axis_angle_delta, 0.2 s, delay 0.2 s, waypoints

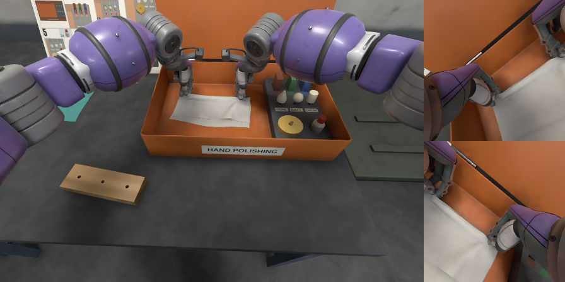R 659 -91 27, -18 0 -98, 98 5 -18, 0, tips 16 36 123, 23 45 124, 6 42 123, -10 43 55. L 665 83 28, -18 1 -98, -98 12 18, 0, tips 14 -49 120, 25 -54 126, 4 -32 116, -10 -43 56. Base. Head 0 54. Camera 171 0 444, 59 0 -81, 0 -100 0

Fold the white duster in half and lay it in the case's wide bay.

right position: 0.0 0.0 0.0; rotation: -0.24 -0.97 -0.08 0.3; gripper: 2.8; thumb: -0.1 -1.2 0.1; index: 0.1 2.4 0.1; middle: 0.1 2.8 0.2; ring: 0.0 -0.4 1.0
left position: 0.0 0.0 0.0; rotation: 0.18 -0.98 0.05 0.4; gripper: 3.0; thumb: 0.0 2.7 0.4; index: -0.1 -1.6 0.0; middle: 0.2 -3.7 1.0; ring: 0.0 0.3 0.9
base: 0.0 0.0 0.0
head: -0.1 -0.1
